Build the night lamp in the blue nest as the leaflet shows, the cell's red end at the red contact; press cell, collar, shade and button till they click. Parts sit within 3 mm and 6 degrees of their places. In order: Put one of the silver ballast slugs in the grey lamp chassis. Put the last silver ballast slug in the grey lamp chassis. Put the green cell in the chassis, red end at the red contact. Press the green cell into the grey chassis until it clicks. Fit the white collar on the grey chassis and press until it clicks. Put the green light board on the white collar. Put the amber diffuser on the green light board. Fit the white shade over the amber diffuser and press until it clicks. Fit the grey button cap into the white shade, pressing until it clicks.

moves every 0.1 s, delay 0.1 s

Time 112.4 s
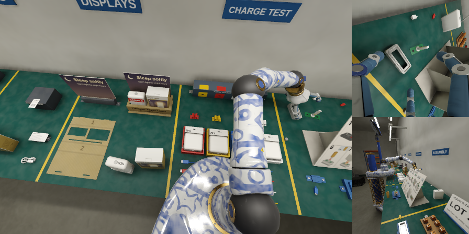C562 R665673363566575497534466412123t500431647i560535647m440535647e556599328

hold
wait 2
R504503504
R509508508501499500500
R513514507
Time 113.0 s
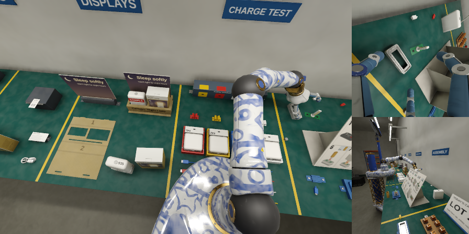C562 R665673364567575498534467412123t500431647i560535647m440535647e557599328

R515518503
R516521501
R515520500
R512516499
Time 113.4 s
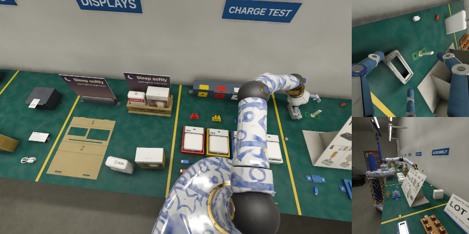C562 R671680366567575498535467412123t500431647i560535647m440535647e564606327

R509512499
R505507500
hold
hold
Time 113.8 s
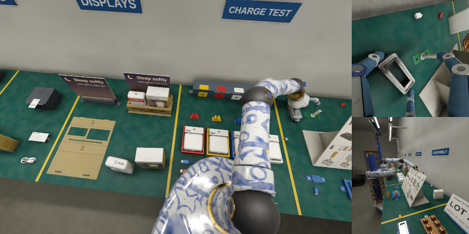C562 R675686366567575498535467412123t500431647i560535647m440535647e569611326

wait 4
R500500500
R501502500
R501503500
R501503500
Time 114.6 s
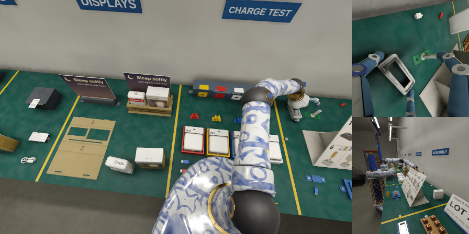C562 R675686366567575499535467412123t500431647i560535647m440535647e569611326

R500504500
R500504500
R500500500
Rm500499500
